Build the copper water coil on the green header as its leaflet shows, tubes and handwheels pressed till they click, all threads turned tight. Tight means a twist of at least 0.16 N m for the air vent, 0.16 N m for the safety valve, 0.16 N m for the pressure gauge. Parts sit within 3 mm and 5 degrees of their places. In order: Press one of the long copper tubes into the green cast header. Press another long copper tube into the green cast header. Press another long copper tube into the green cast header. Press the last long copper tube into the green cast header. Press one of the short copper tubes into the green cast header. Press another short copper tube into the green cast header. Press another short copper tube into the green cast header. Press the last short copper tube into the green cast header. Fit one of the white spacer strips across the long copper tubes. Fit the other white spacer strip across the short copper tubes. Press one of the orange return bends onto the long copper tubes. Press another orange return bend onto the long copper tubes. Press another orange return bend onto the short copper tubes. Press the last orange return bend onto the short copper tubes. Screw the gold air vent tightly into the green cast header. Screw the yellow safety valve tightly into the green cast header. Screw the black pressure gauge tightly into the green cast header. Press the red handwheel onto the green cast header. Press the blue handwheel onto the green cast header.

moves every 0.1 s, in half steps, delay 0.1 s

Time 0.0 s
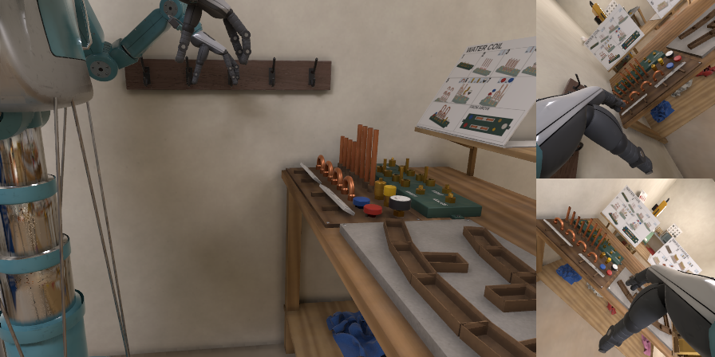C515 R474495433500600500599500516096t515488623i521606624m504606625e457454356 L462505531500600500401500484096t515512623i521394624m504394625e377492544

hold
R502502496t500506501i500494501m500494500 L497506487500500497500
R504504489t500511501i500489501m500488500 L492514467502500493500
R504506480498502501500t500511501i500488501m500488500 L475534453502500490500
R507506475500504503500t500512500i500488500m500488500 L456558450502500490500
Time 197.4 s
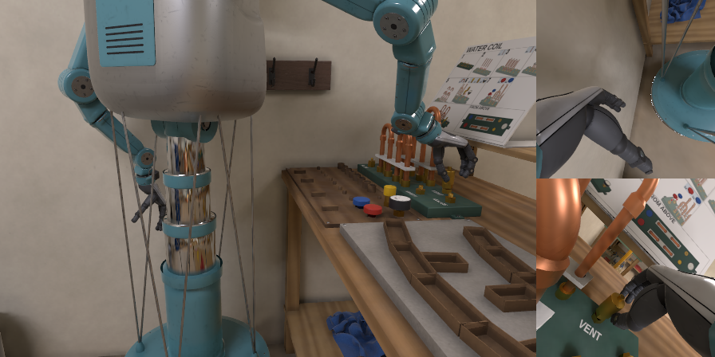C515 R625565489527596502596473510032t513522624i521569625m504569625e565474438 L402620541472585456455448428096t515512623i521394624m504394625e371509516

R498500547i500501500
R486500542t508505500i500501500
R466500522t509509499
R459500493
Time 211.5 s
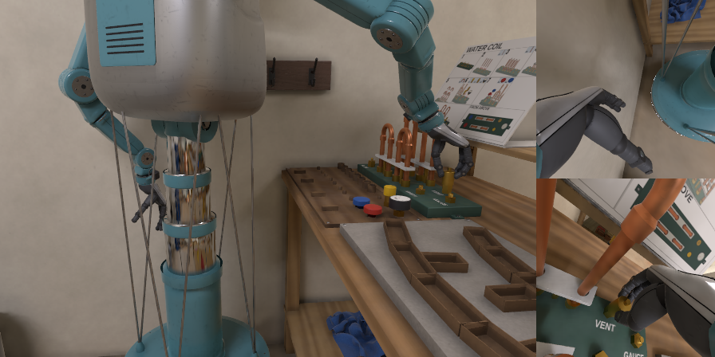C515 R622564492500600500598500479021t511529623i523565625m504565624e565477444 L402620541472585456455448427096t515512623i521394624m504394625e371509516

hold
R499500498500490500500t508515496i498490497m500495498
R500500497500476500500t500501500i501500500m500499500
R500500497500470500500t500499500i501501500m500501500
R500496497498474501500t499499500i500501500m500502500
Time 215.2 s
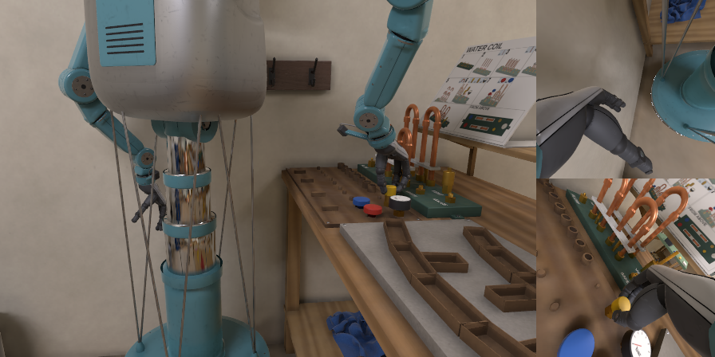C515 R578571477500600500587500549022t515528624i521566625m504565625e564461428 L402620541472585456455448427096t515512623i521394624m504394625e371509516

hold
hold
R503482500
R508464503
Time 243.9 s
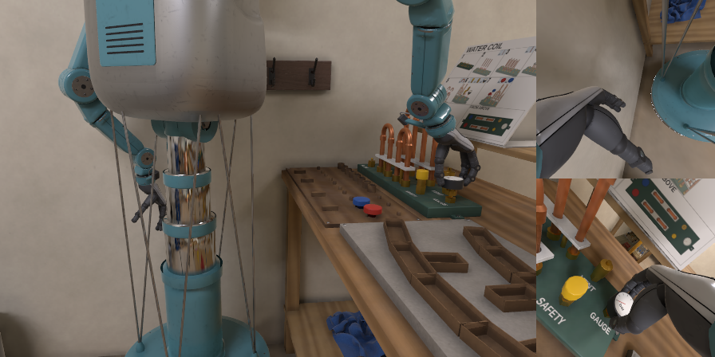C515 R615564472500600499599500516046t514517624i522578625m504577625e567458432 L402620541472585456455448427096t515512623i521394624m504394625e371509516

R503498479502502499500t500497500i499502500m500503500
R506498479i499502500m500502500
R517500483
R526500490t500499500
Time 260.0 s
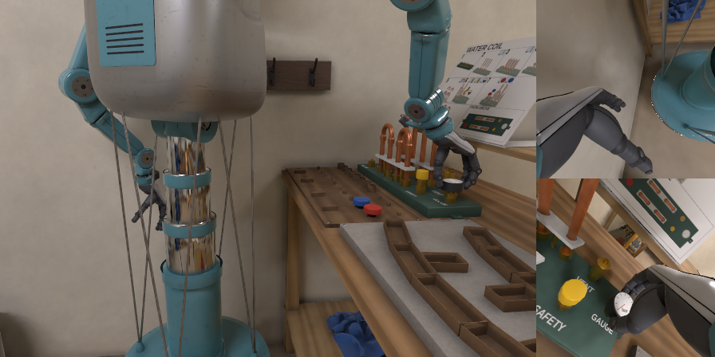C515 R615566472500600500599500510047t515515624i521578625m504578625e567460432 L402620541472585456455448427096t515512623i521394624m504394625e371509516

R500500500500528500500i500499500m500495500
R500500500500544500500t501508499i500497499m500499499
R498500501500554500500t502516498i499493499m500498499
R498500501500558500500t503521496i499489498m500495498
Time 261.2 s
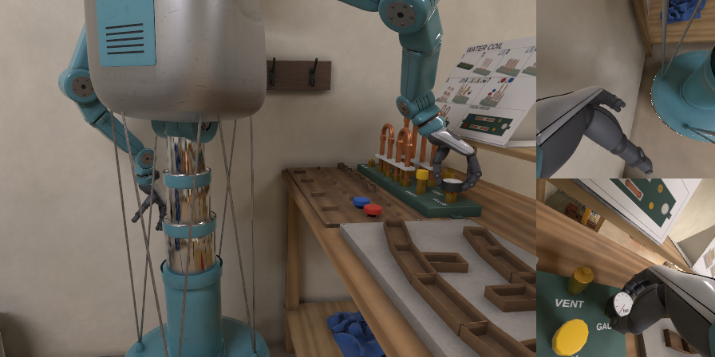C515 R615566472500600500589500455042t514518624i522575625m504575625e566468436 L402620541472585456455448427096t515512623i521394624m504394625e371509516

hold
R500500500500516500500
R500500500500530500500
R500500500500524500500
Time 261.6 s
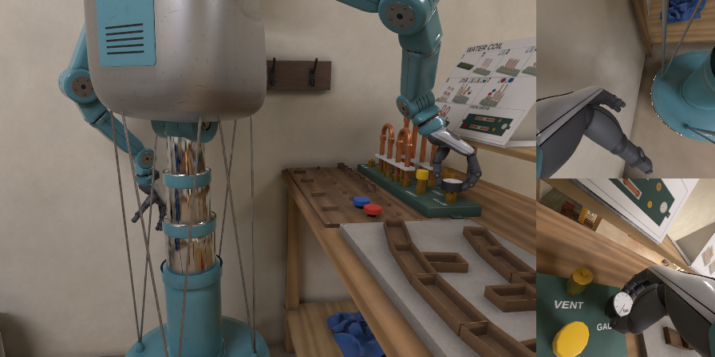C515 R615566472500600500586500449042t513518624i522575625m504575625e566469437 L402620541472585456455448427096t515512623i521394624m504394625e371509516

hold
R497500500500504500500t508519496
hold
hold
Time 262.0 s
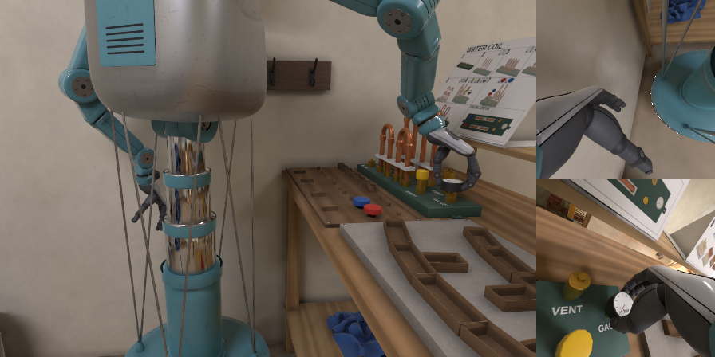C515 R615566472500600500582500443042t513518624i522575625m504575625e566471438 L402620541472585456455448427096t515512623i521394624m504394625e371509516

R500500500500488500500t504510499i499494499m500496499
R499500498500474500500t499500500i500499500m500499500
R499500498500470500500t499499500i500501500m500501500
R499500498500466500500t497499500i500501500m500502500
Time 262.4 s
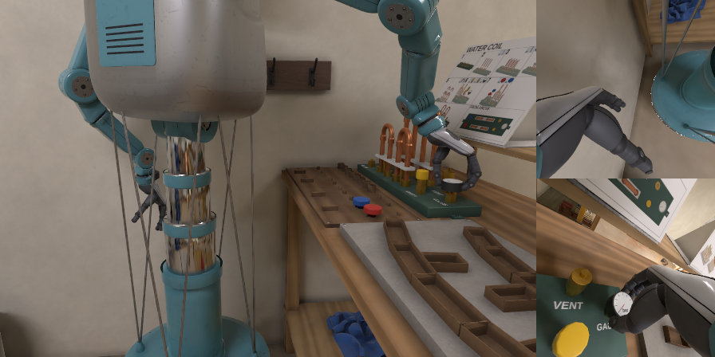C515 R615566472500600500588500453045t515516625i522576626m504575625e566469437 L402620541472585456455448427096t515512623i521394624m504394625e371509516

R500500500500442500500t498498500i500502500m500503500
R501500502500414500500t499497500i500502500m500503500
R503500500500400500500t501492500i500507500m500508500
R499496498500404500500i500507500
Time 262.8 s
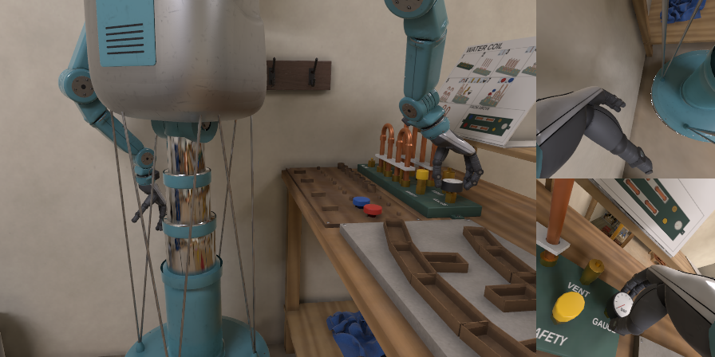C515 R615566472500600500600500499050t513514625i522579626m504579625e567463433 L402620541472585456455448427096t515512623i521394624m504394625e371509516

R495478497501438502500t502495500i499505500
R489460496501476502500t501501500i499500500m501500500
R471458494t501508500i499496500m500497500
R446472487500498500500t501502500i500499500m500498500
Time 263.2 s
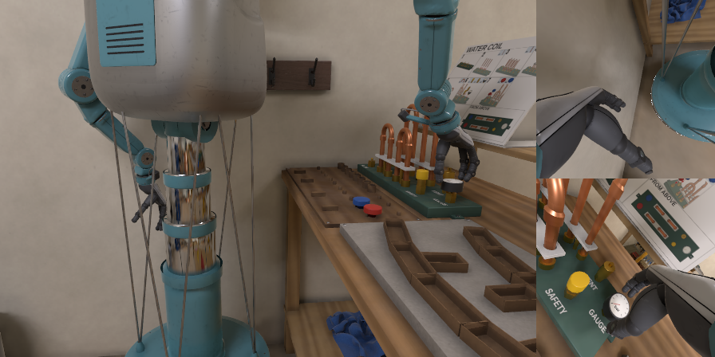C515 R614560471500600500594500535060t515509625i521584626m504584625e568453431 L402620541472585456455448427096t515512623i521394624m504394625e371509516

R421494479500496500500t500503500i500498500m500498500
R407512476500496500500t500509499i500494499m500496499
R398522475500496500500t500502500i500499500m500499500
R397524474500496500500t500498500
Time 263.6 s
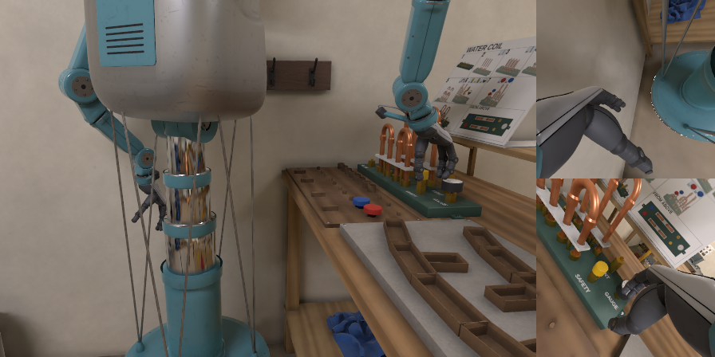C515 R597560467500600500593500538048t515517624i521579625m504580625e569445431 L402620541472585456455448427096t515512623i521394624m504394625e371509516

R397526474501494502500
R398528475501494502500
R401530475500494500500
R409532476
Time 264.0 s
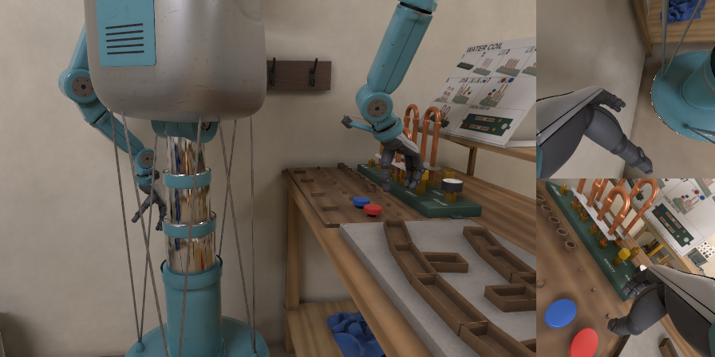C515 R575565461500600501591500542053t515513624i521581626m504581625e567450429 L402620541472585456455448427096t515512623i521394624m504394625e371509516

R432532483498498501500
R455528489
R480518496
hold
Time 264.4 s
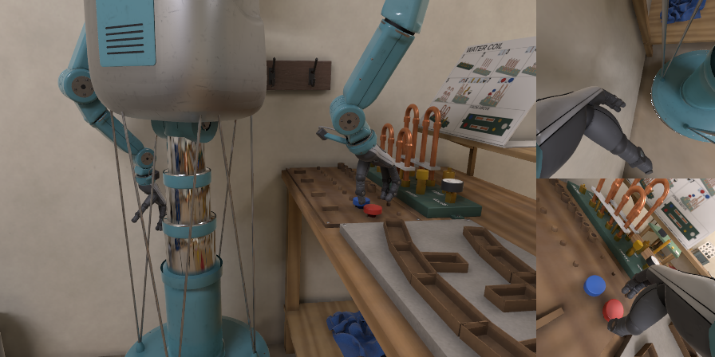C515 R562571458500600500590500543054t515513624i521581626m504581625e563458425 L402620541472585456455448427096t515512623i521394624m504394625e371509516

R500500500
hold
hold
R500514500500498500500
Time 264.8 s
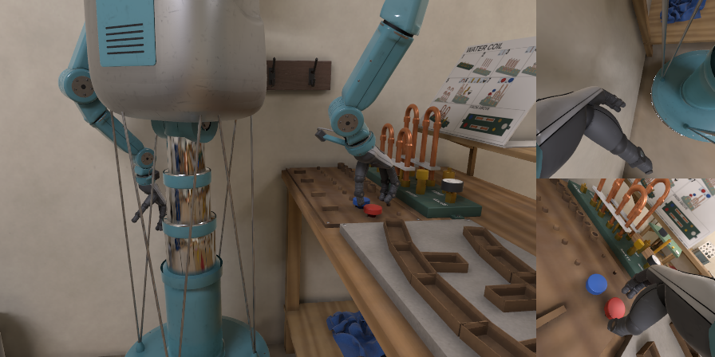C515 R562572458500600500590500543054t515513624i521581626m504581625e563459425 L402620541472585456455448427096t515512623i521394624m504394625e371509516

R501526502t500503500i500497500m500497500
R501526502502498499500t500508500i500492500m500491500
R500518500t500512500i500488500m500488500
R500510500t500508500i500492500m500492500
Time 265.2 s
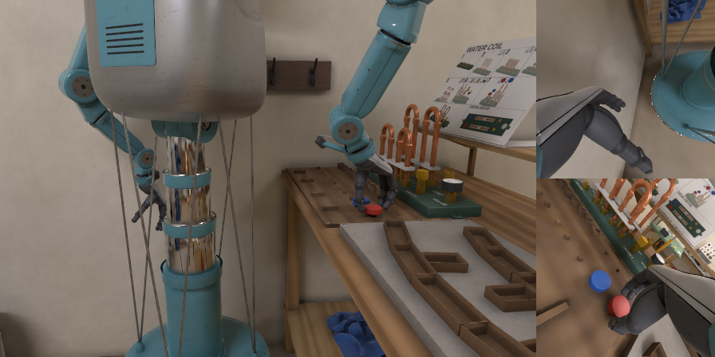C515 R562576458500600501590500544044t515517625i521576626m504576625e561463424 L402620541472585456455448427096t515512623i521394624m504394625e371509516

R500504500t500505499i500496499m500499499
Rt501511498i500494498m500499499
Rt502518495i500490497m500496498
Rt501514497i500491498
Rt501511498m500495499
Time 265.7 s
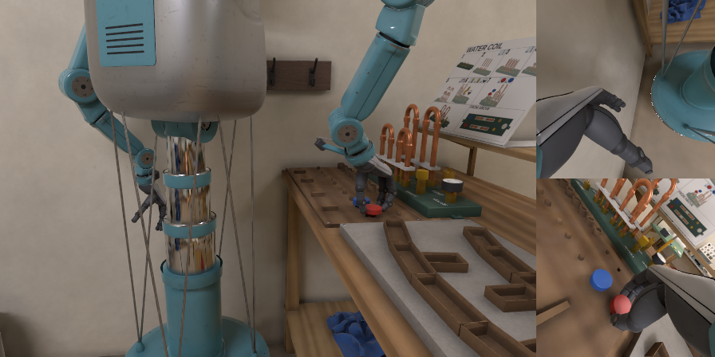C515 R562577458500600501590500544034t515523624i521572625m504572625e560464424 L402620541472585456455448427096t515512623i521394624m504394625e371509516

hold
hold
Rt501512498
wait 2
R500478503
R501452507
R508430525500498500500
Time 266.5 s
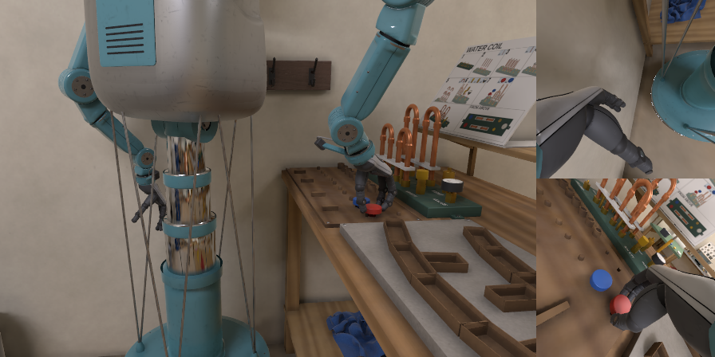C515 R562575458500600501590500544035t515522624i522572625m504572625e561463424 L402620541472585456455448427096t515512623i521394624m504394625e371509516

R514422546500494500500
R520432571500492500500
R525450589500490500500
R528462598500488500500
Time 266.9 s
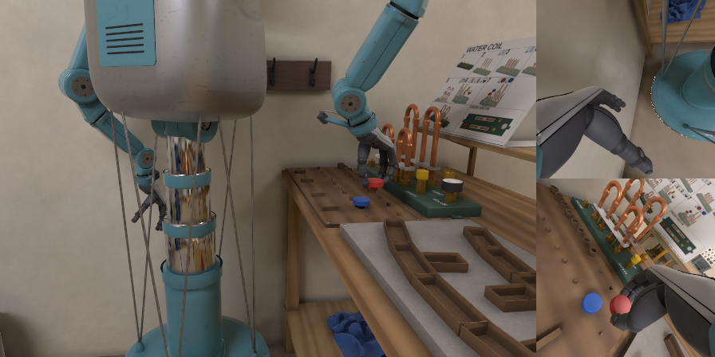C515 R565561467500600500588500547035t515522624i522571625m504572625e567450428 L402620541472585456455448428096t515512623i521394624m504394625e371509516

R529464600500488500500
R528464601500490500500
R528464601500490500500
R528464601503488500500
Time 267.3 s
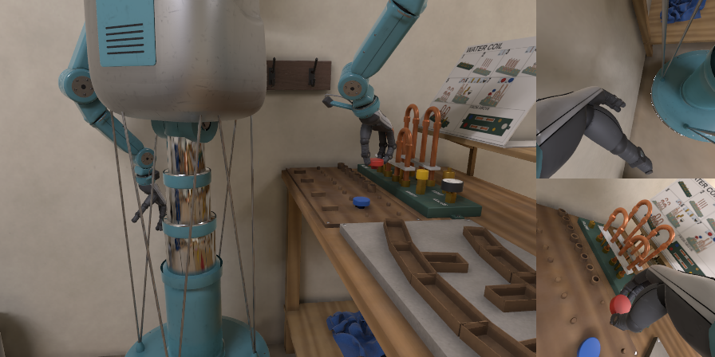C515 R570553488500600500584500554035t515522624i522571625m504571625e568450430 L402620541472585456455448427096t515512623i521394624m504394625e371509516

R529464600503488500500
R529464600500488500500
R528464601500488500500e502552530
R528462601500488500500
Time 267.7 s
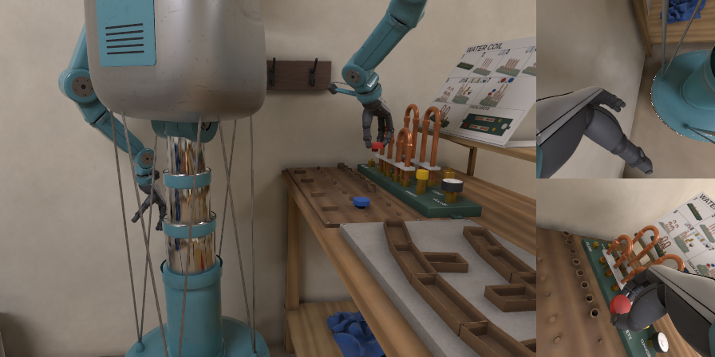C515 R576545509500600500580500560035t515522624i522571625m504571625e568458433 L402620541472585456455448427096t515512623i521394624m504394625e371509516

R528464601500490500500
R529464600500490500500
R529464600500488497500
R529464600500488497500
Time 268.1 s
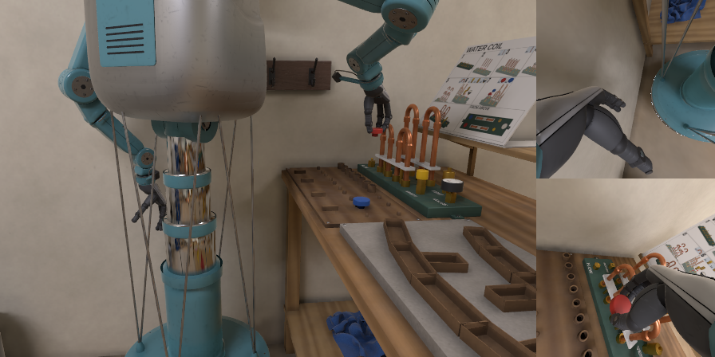C515 R582538530499600500575500566035t515522624i522571625m504571625e569469443 L402620541472585456455448427096t515512623i521394624m504394625e371509516

R528464601500488500500
R528464601500490500500
R529466600502490499500
R526476597502488499500t501513497i499491498m501496499e501508592
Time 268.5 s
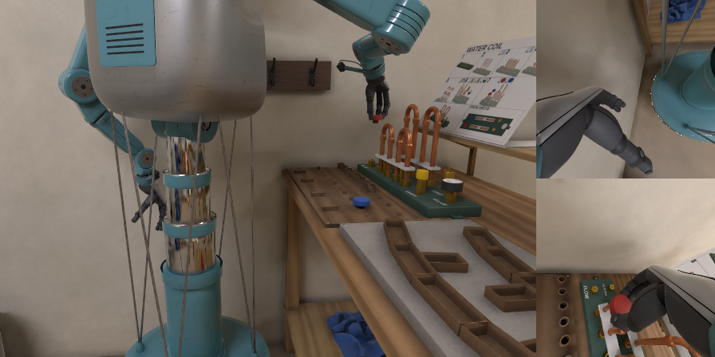C515 R587530551500600500569501572035t515522624i522571625m504571625e569477460 L402620541472585456455448427096t515512623i521394624m504394625e371509516

R525490589502488499500t502515497i499490498m501495499
R521526572502492499500t502517496i499489498
R514562552t502518496i499488498m500494499
R507592526500498500500
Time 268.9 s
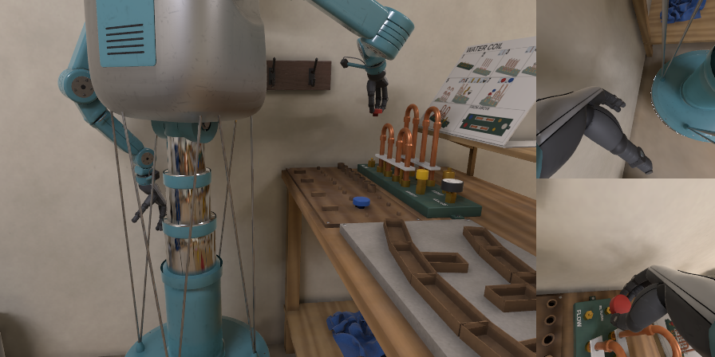C515 R592529570500600500563500577034t515522624i521571625m504571625e568480478 L402620541472585456455448427096t515512623i521394624m504394625e371509516

R502606509m500494498
R502612499
R500604497
R499582498
